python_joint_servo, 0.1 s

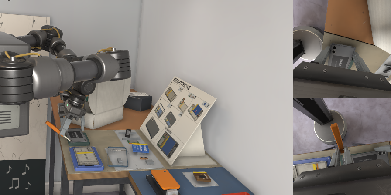R joints 94 -16 -100 86 -70 24 24, 343 129 857, -35 7 -93, 19 98 0, 13. L joints 99 37 -116 128 -68 -13 77, 431 241 819, 11 -3 -99, 98 -19 11, 72. Torso joints 666. Camera -146 -1227 1366, 52 82 -23, 85 -52 9
right.servo_j([1.637, -0.278, -1.750, 1.493, -1.229, 0.418, 0.427])
right.gripper.move(0.013)
left.servo_j([1.725, 0.645, -2.018, 2.226, -1.183, -0.221, 1.339])
left.gripper.move(0.072)
torso.move(0.666)

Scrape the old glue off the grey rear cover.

right.servo_j([1.639, -0.273, -1.774, 1.444, -1.228, 0.437, 0.374])
right.gripper.move(0.000)
left.servo_j([1.724, 0.643, -2.018, 2.218, -1.182, -0.213, 1.334])
left.gripper.move(0.068)
